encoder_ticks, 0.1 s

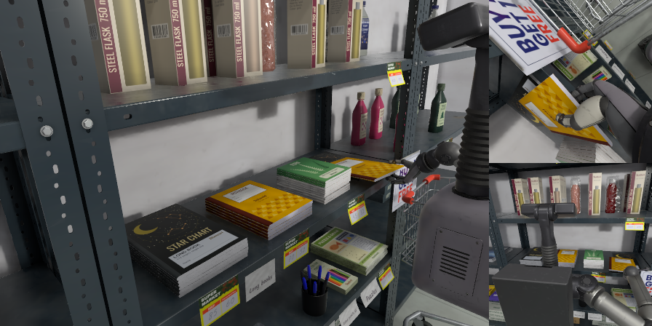R joints 105 132 87 137 75 50 17, 371 -424 44, 99 -13 3, 3 -1 -100, 25, tips 13 21 104, 17 59 106, 3 59 105, -10 60 102. Torso joints 595. Base. Camera -74 685 459, 69 -65 -32, -70 -71 -5
3239,3550,3037,3611,2903,2612,2236,25,13,21,104,17,59,106,3,59,105,-10,60,102,595,0,0,2048

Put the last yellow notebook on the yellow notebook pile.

3250,3575,3016,3619,2891,2570,2223,21,13,25,104,17,58,105,3,59,105,-10,60,102,595,0,0,2048
